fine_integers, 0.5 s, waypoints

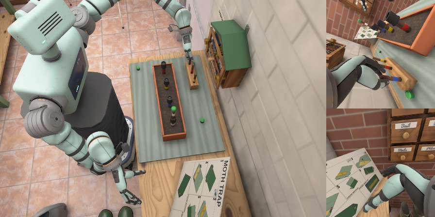R 430 -412 1044, 75 -2 -66, -4 -100 -2, 81, tips 13 -10 103, 18 89 104, 3 90 105. L 579 273 922, 33 -7 -94, -13 98 -12, 16, tips 13 -26 104, 20 -55 106, 5 -54 105. Base. Camera 531 -505 1857, -6 44 -90, 99 10 -2
42955,-41161,104429,-28611,712,-12878,8060,1260,-1035,10330,1784,8899,10428,338,8963,10528,57888,27312,92232,-2136,28004,-1347,1645,1293,-2569,10432,1998,-5519,10569,508,-5430,10529,0,0,0

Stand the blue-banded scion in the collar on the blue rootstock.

42945,-41172,104425,-28593,714,-12928,8060,1259,-1033,10330,1784,8896,10429,338,8960,10529,57897,27320,92256,-1949,28076,-1290,0,1308,-2975,10463,2008,-4266,10581,509,-4708,10546,-4,15,-2
